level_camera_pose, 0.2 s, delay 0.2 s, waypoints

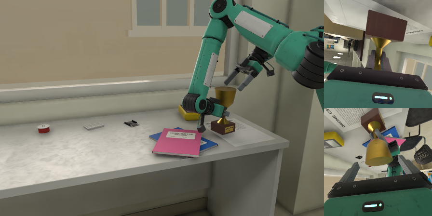R 302 223 1095, -66 74 -16, 23 0 -97, 110. L 271 347 1089, 71 38 60, -64 -1 77, 15. Camera 1198, 0 29 96, 100 0 0
R576556524434574484523500403110 L568587522571538560436499577015

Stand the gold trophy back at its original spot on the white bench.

R582549525435574485523500403110 L563583521571538560436500577000
